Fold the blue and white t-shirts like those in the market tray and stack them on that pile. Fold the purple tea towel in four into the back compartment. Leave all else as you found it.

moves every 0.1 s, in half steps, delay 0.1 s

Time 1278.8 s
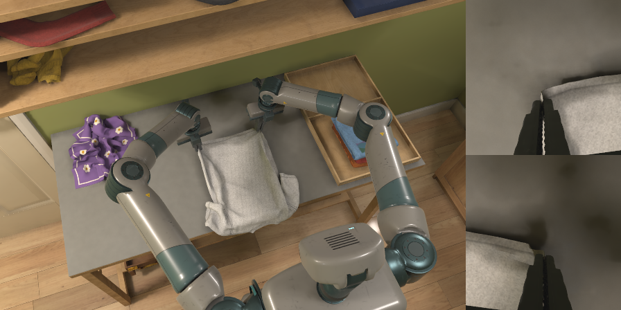C560 R515834471488599508595509531003e598761426 L455834450506599513594490533004e419738367

R519462494504500505500 L503462511507504499500e503484499
R514472494 L503470508
R509482496 L502482505503502499500
hold
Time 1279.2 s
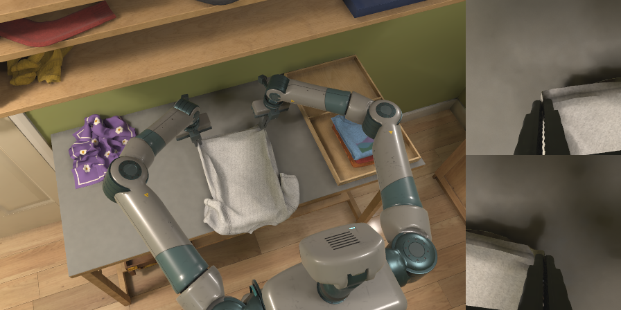C560 R517830470486599510594510531003e603759425 L456829452506598516594489531004e418735367

hold
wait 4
L500498496
hold
hold
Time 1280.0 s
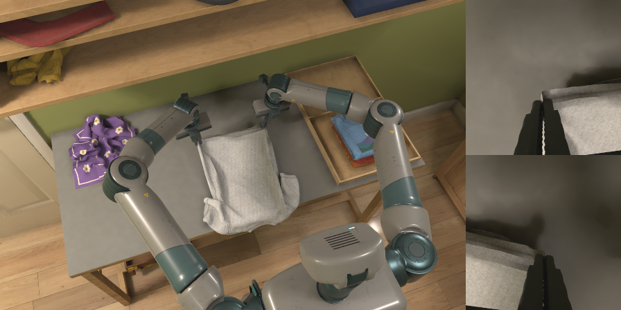C560 R518829470486599510594510531003e604758425 L455829452506598516594489531004e418735367

hold
R505484491502502501500 L506482489
R512466481504502502500 L512466481503500499500
R522438466504502505500 L521438468506500501500
R529418452506500505500 L528418454509500500500
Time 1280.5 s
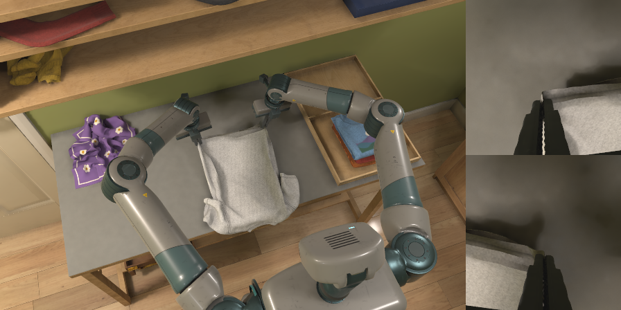C560 R518827470486598511595510531003e605757425 L456827451507598517594489531004e418733366

R536404444506502505500 L533404445509500500500e479432458
R535400441506502505500 L533400441509498500500e481428454
R532400438506502505500 L531400440509498500500e485428454
R530400437506500505500 L530402437507498499500e483434451
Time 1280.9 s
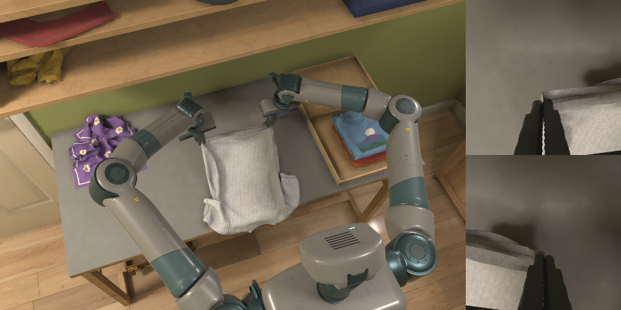C560 R523812461483597516595512530003e618749424 L461811443506597523594487531004e413719357

R528402433504500505500 L528402433507500499500e482438448
R526402432504502505500 L525402430505500498500e483442446
R523402429 L523402429e486444445
R523402429 L522404428
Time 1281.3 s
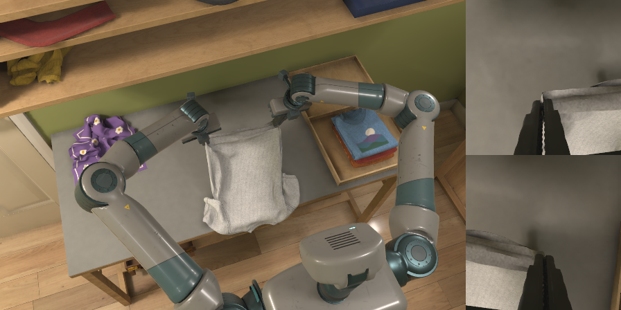C560 R528796450480596520594514530003e625740421 L466796432506596527594485530004e410709347

R523402426 L520404427
R523402426 L523404426
R522402423 L522404423e498448447
R523404422 L523404422
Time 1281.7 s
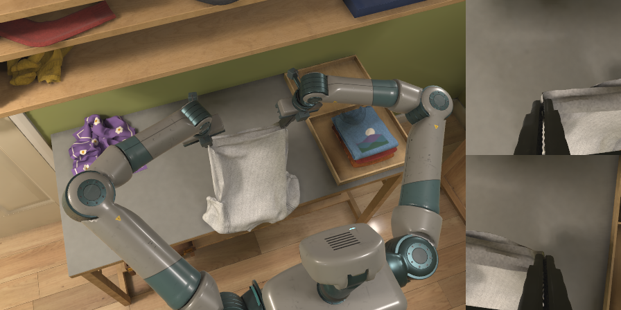C560 R531780439480596520594514530003e628732419 L469780421507596528594485530004e408701338

R524406420e510438480 L524406420
R525410418 L525408418
R525412416 L525412416
R524416415 L525416416
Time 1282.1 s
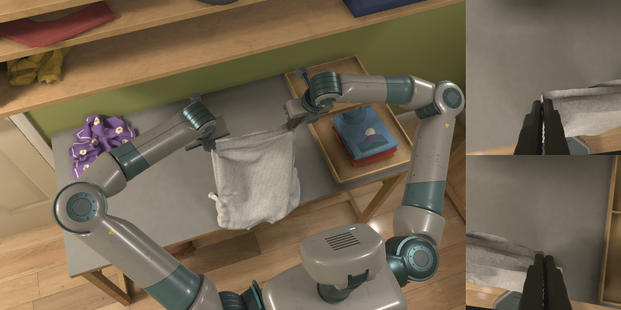C560 R535766426480596520594514530003e631722415 L472765408507596528594485530004e408692328

R527420413 L525420414
R526422410496498498500 L526424410e504464444
R527426408 L527426408e506464445
R527430404 L529430405496500500500e507466443
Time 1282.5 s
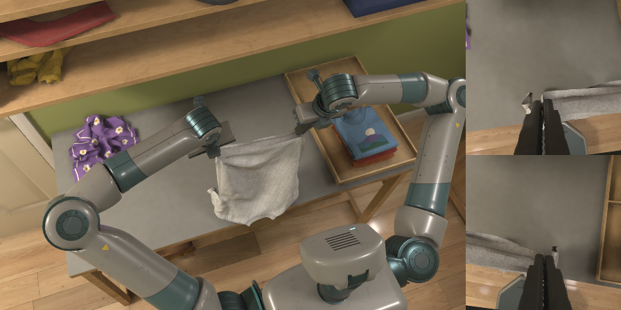C560 R539753412480596520594514530003e632713411 L476753394507596527594485530004e408686318

R528432402496500498500e507442470 L530432403e506470445
R529436400e507442465 L530434398494502499500e506472445
R531436397496500498500e507442465 L531436397
R531442397496500498500e507446465 L531440397e501484455
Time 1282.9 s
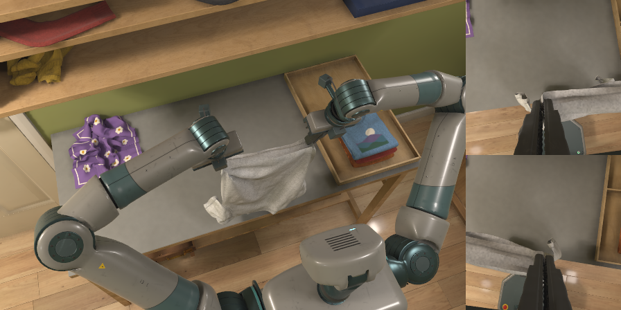C560 R543742397480596519594513530003e633703405 L481742379507596526594485530004e409681309

R528452411e504456471 L526452410e495496475
R521464430496500498500e503466477 L520464431496500498500
R512480459 L512480459
R506490480
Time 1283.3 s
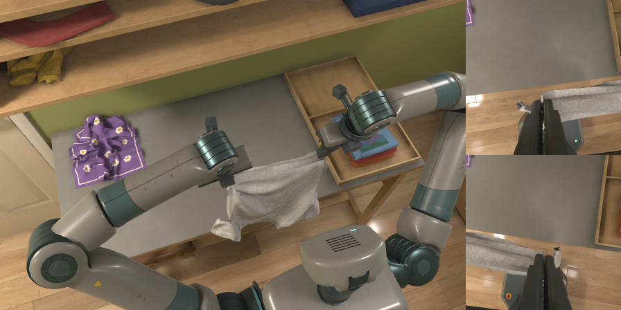C560 R547734383481597518594513530003e634696401 L484734365507597525594485530004e408680304

hold
hold
L502498496
hold
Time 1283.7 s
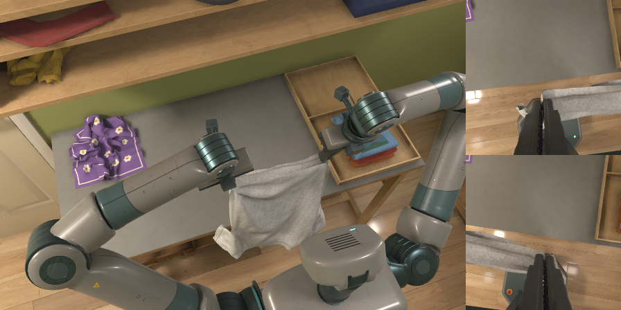C560 R547734382481597517595513530003e634696401 L485734364508597524594485530004e408680304

hold
L502498496
hold
hold
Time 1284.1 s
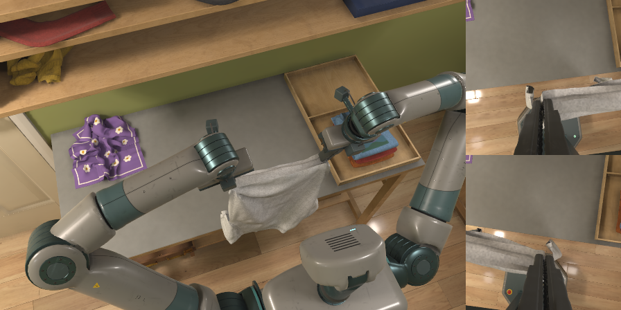C560 R547734382481597517595513530003e634696401 L485734364508597524594485530004e408680304

hold
hold
hold
hold
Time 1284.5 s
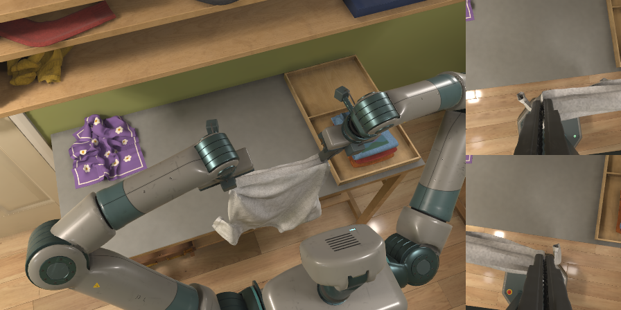C560 R547734382481597517595513530003e634696401 L485734363508597524594485530004e408680304

hold
hold
hold
hold
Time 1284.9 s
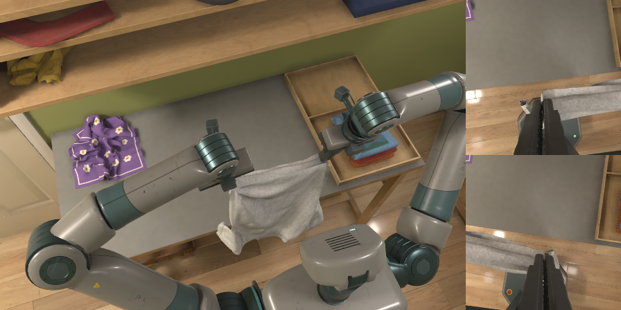C560 R547734382481597517595513530003e634696401 L485734363508597524594485530004e408680304

hold
hold
hold
hold
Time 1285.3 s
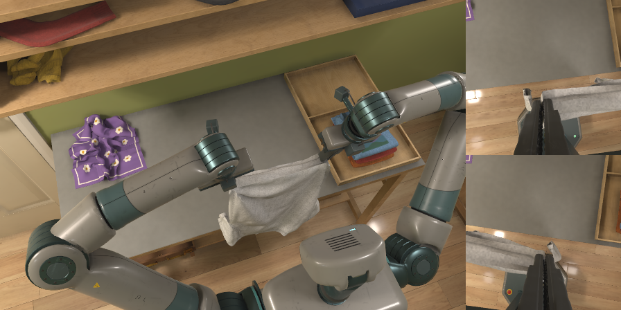C560 R547734382481597517595513530003e634696401 L485734363508597524594485530004e408680304

hold
hold
hold
hold
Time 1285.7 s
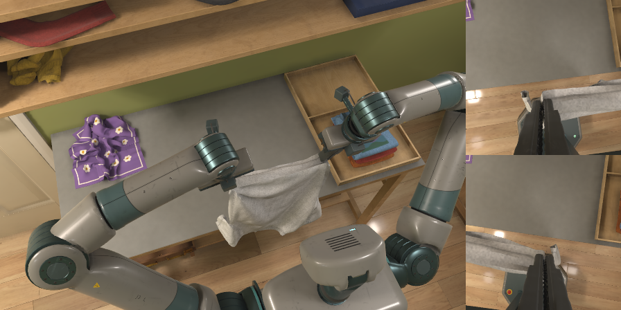C560 R547734382481597517595513530003e634696401 L485734363508597524594485530004e408680304

hold
hold
hold
hold
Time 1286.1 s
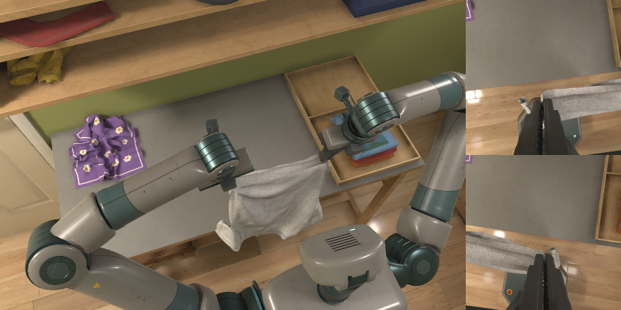C560 R547734382481597517595513530003e634696401 L485734363508597524594485530004e408680304

hold
hold
hold
hold
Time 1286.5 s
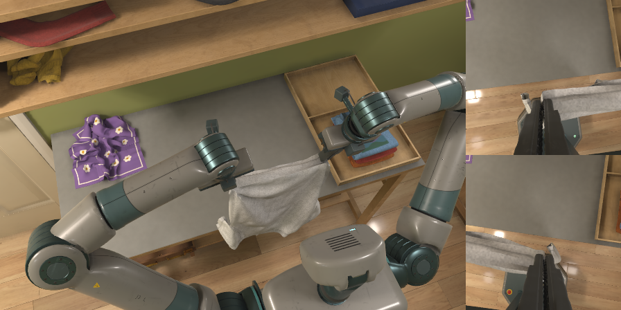C560 R547734382481597517595513530003e634696401 L485734363508597524594485530004e408680304

hold
hold
hold
hold
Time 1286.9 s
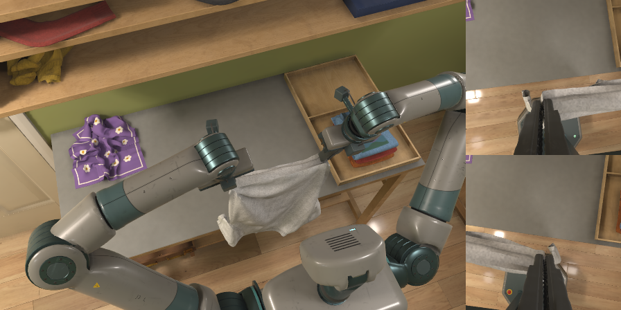C560 R547734382481597517595513530003e634696401 L485734363508597524594485530004e408680304

hold
hold
hold
hold
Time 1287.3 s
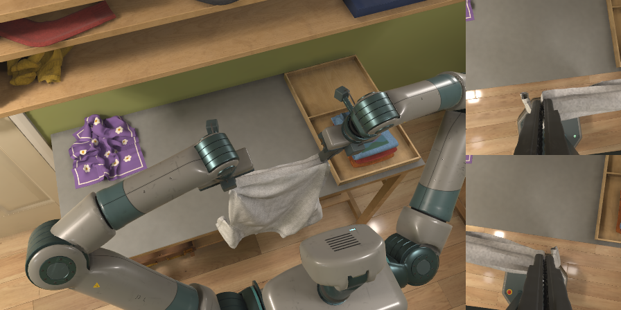C560 R547734382481597517595513530003e634696401 L485734363508597524594485530004e408680304

hold
hold
hold
hold
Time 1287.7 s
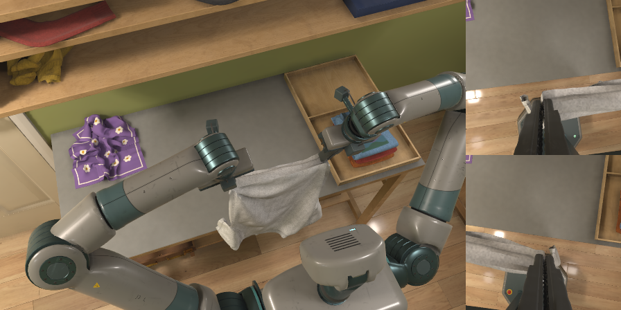C560 R547734382481597517595513530003e634696401 L485734363508597524594485530004e408680304

hold
hold
hold
hold
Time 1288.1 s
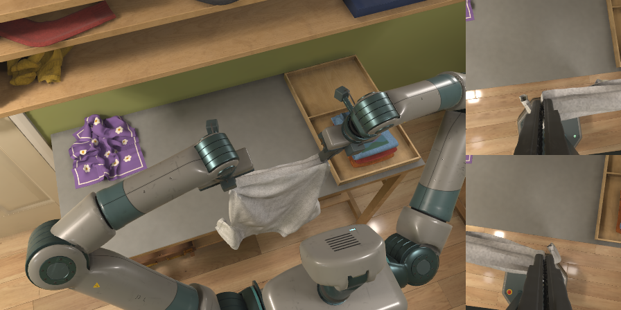C560 R547734382481597517595513530003e634696401 L485734363508597524594485530004e408680304

hold
hold
hold
hold
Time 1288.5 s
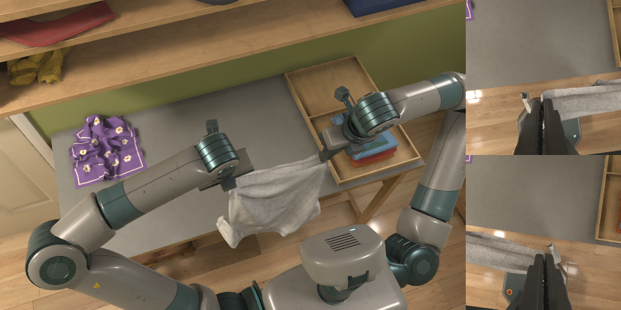C560 R547734382481597517595513530003e634696401 L485734363508597524594485530004e408680304

hold
hold
hold
hold
